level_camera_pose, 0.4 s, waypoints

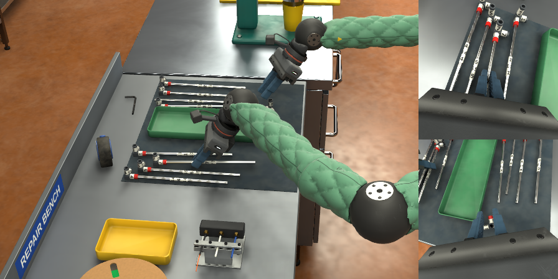R 110 1043 1618, -62 77 -15, -24 0 97, 20. L -81 1091 1373, -56 83 3, 6 0 100, 7. Camera 1990, -3 60 80, 100 5 0
R528761654438577485476500597020 L480773593444583503506500600007

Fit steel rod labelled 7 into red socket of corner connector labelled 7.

R527761655 L480773593444583503506500600022
